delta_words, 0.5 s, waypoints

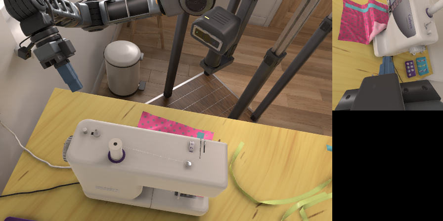R -181 544 423, 50 70 -51, -10 -54 -84, 0. Camera 1582, 10 83 55, 99 -12 0

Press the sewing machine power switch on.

R left 32 down 113 near 31 tipaway 17 cw 19 tipright 20
